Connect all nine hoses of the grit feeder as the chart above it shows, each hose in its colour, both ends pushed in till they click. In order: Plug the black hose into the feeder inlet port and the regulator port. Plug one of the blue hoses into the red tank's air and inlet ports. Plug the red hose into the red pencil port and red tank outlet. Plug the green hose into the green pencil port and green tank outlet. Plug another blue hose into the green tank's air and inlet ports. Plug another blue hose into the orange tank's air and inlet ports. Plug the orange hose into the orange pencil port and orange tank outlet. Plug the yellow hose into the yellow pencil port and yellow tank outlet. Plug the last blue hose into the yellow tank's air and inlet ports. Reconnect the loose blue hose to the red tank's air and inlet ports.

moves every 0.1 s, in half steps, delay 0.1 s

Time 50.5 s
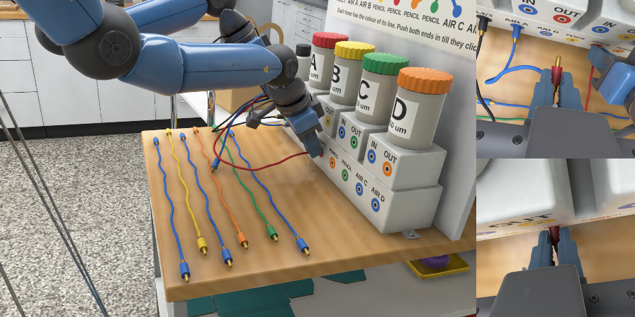C528 R546596442546585527526516405011e456530380 L523571462554584503526486404011e413541456

hold
hold
hold
R498498500
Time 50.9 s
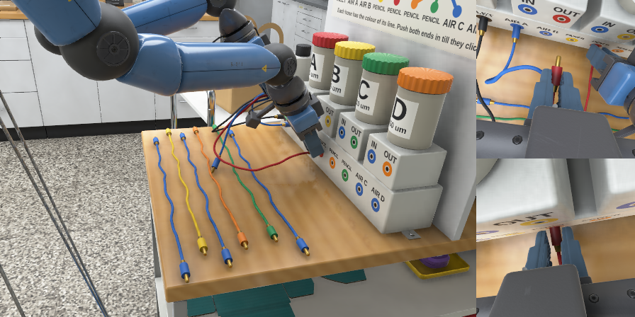C528 R546596442547584526526515405017e456530380 L523571461555584503526486404011e413541456

R487488494502502500500
R472474488502502498500
R457452482498506498500
R448436475496512499500
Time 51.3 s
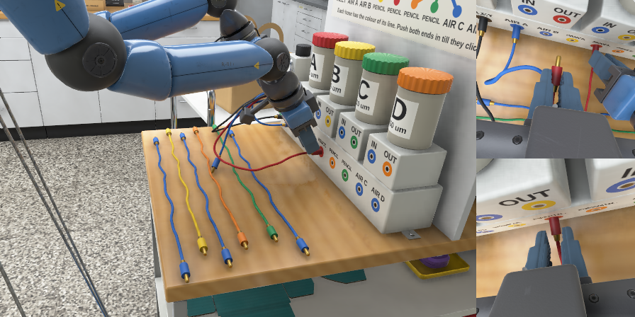C528 R542592441548584526525516404017e452533377 L523571462554584503526486404011e413541456

R443434467496516499500
R442440461496518499500 L500502500
R443456451496520499500 L512514502506500503500
R446472445494520501500 L525524505513500504500
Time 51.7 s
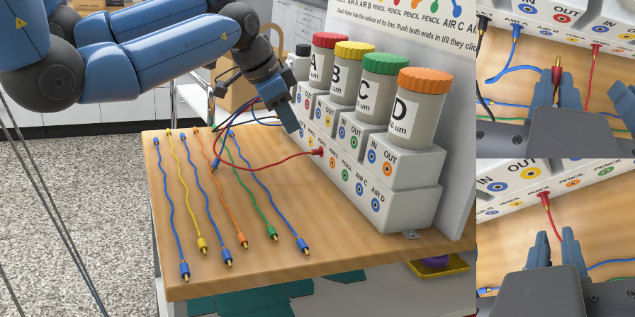C528 R529577433552584518513513402017e441538371 L523572462554584503526487404011e413541456

R457484453494516501500 L535526507517500504500
R471492466496512501500 L540522511517500504500
R485498482498508500500 L538512511
L529504508
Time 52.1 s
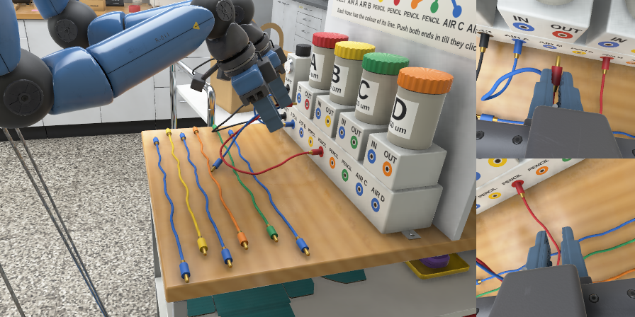C528 R521574424553584510503510401017e433541365 L530577463552585512526498404011e420538455

R500500500 L515500506500500500500
hold
hold
hold
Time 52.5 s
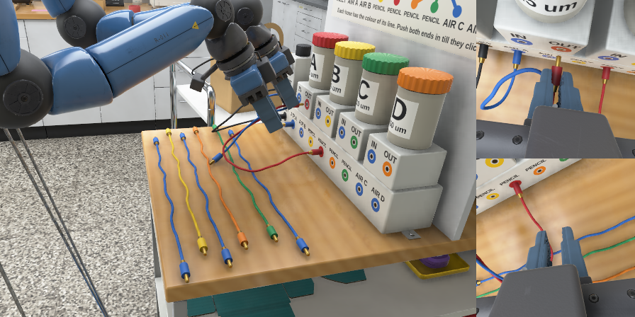C528 R521574424553584509502509400017e432542365 L534578464551585513526499404011e424537455

hold
hold
hold
L508500503
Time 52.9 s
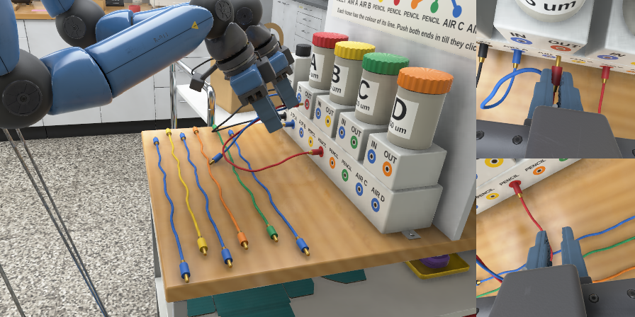C528 R520574423553584509502509400017e432542365 L534577464551585513526499404011e424537455

L519500504500500502500
L523500505
L525498507
L529496508
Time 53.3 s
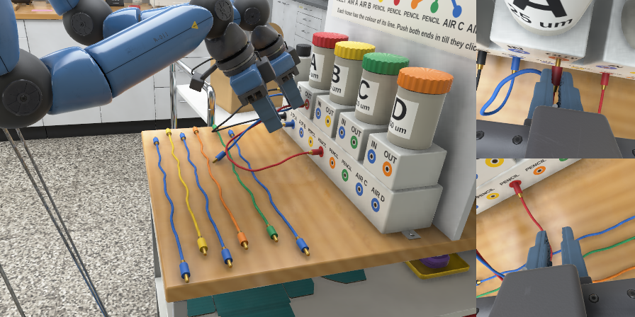C528 R520574423553584509502509400017e432542365 L537578465550586513526499404011e428535456

L532494510
L529494508
hold
L521496505
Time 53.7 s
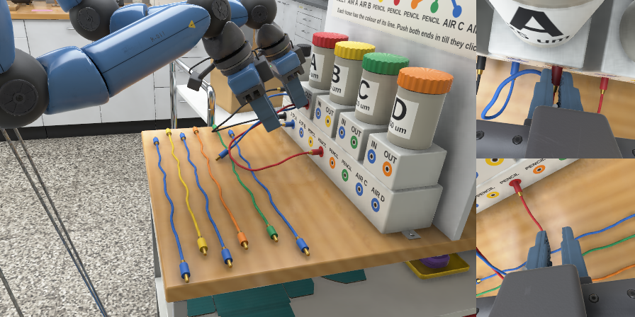C528 R520574423553584509502510400017e432542365 L539577466549587512526499404011e432533456

hold
hold
L513496504
L504496501501500494510
L502496500501500496506
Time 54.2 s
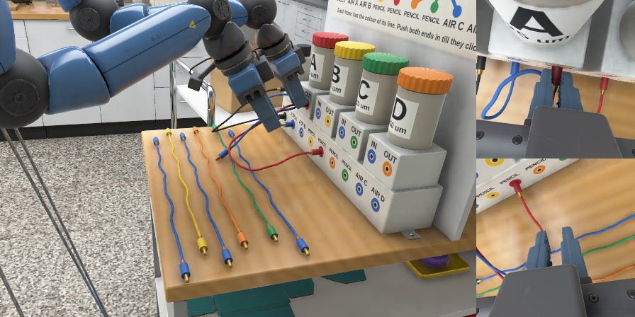C528 R520574423553584509502510400017e432542365 L539578466549586512526499404011e431533456

hold
R498498500
R498498498500500500504 L496498501
R499502492500506500500 L479488497500500498500
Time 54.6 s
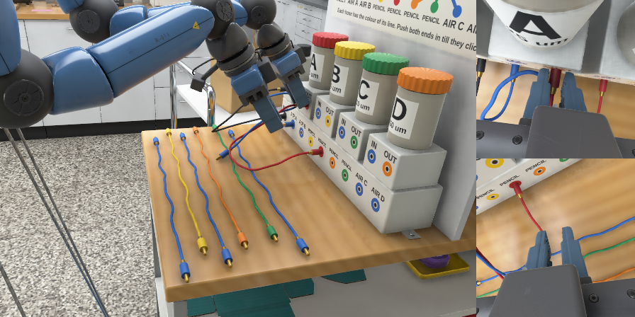C528 R521574424553584509502509400017e432542365 L540577466550586513526499403017e431534456

R500508484500512500500 L461478495500498498504
R497512476498518500500 L441476498500492498500
R496514468498524500500 L428482502500484498500
R497514462498528500500 L436498505502474500500
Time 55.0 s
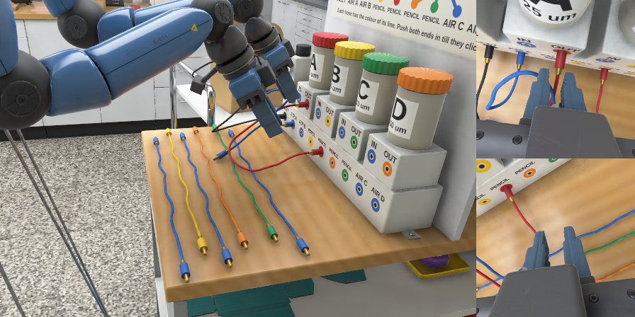C528 R520576420553584504493509401021e432542364 L532573465551585514529499404017e423537455

R497516460498530502500 L452512504502466502500
R499518462498530502500 L460520505500462502500
R499518460498530500500 L462522505500462500500
R499516460498530500500 L462520505500462500500
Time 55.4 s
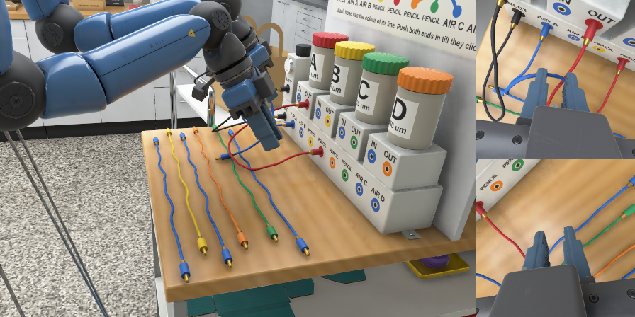C528 R519580412552585491471508405021e431542364 L519575466546585526551499414021e414540454

R495518462498530502500 L460518505500464500500
R495516462498530500500 L456520504500464500500
R495516460496530501500 L458520504500462500500
R495518462496530503500 L460520503500462502500
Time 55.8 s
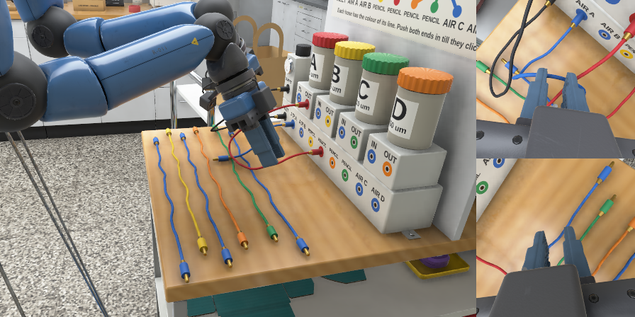C528 R519584403548585478450506414021e431542363 L511579467537585538573499432021e410541453

R497516462498530502500 L460520503500464502500
R497516462498530500500 L460520503500464500500
R495518462498530500500 L460520501500464500500
R493516465498528500500 L468518502500462502500
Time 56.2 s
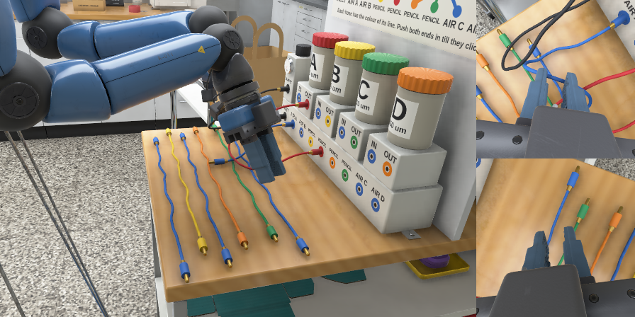C528 R518588394541585466431504428021e433542363 L502584468524585547589499455021e408542452

R494514469498528502500 L480520501500462502500
R497516478498530502500 L490520499500464500500
R500516486498530502500 L496522499500464500500
R503514490498530502500 L500522500500464500500
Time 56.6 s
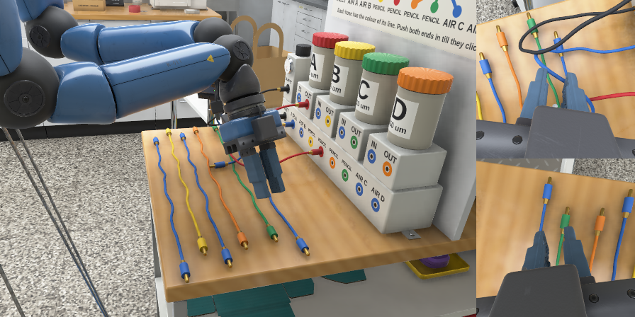C528 R517591388531585457416503445021e435541364 L496588468510585552598499482021e412541451

R501514490500530502500 L500522500500464500500
R499512490500528502500 L496522499500464500500
R499510492498524502500 L495520497500466500500
R499508494498518502500 L498514498500474500500
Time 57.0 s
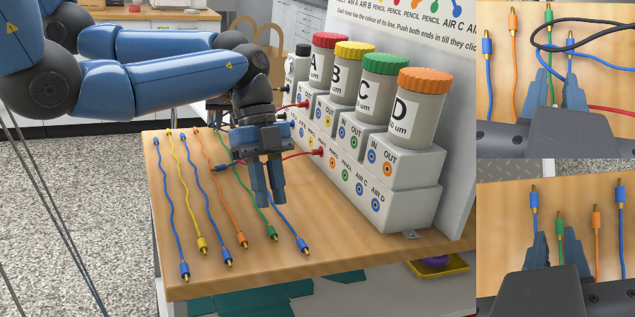C528 R517595385519585451406501465021e441539368 L496593468495585553599499511021e420538450

R499506496500512500500 L500508500498482500500
L500504500
R500498500500502500500 L500500500500498500500
hold
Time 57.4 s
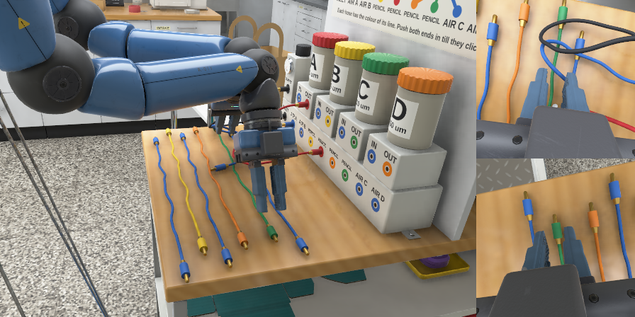C528 R517596384514585449403500475021e444538369 L496596468487585551597500525021e425536449

hold
hold
R501522494
R503542490502498500500
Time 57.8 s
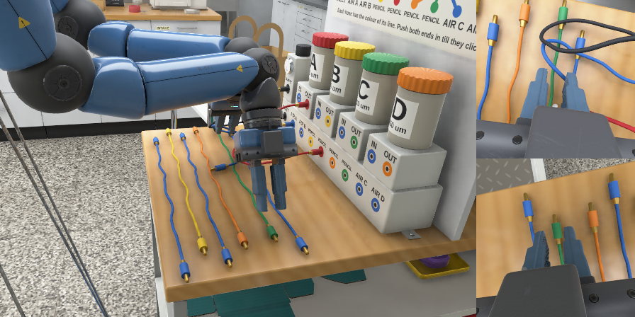C528 R517596384513585448403500475021e444538369 L496596468487585552597500525021e425536449

R501540492
R499526496
R500516500
R502510502
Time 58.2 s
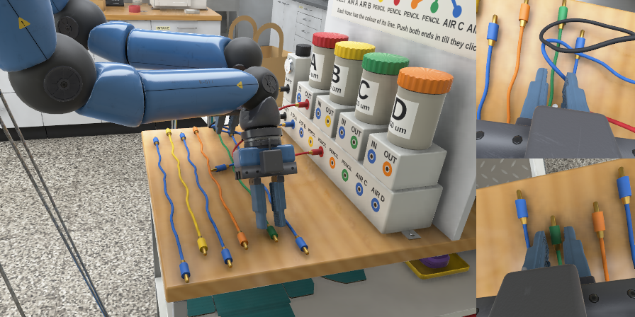C528 R517603383514585449403500475021e444538369 L496596468487585552597500525021e425536449

R500504500
hold
hold
R500502500500500500479
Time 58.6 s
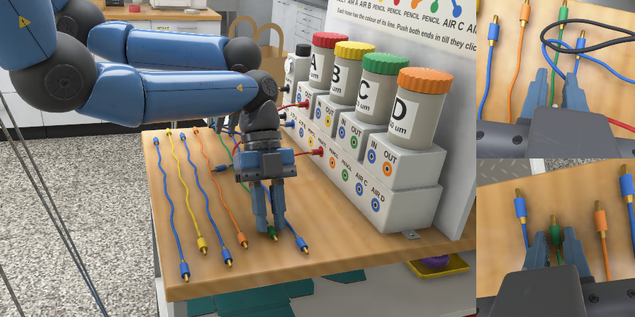C528 R518605383514585449403500474021e445538369 L496596468487585552597500525021e425536449

hold
hold
L500500500
hold
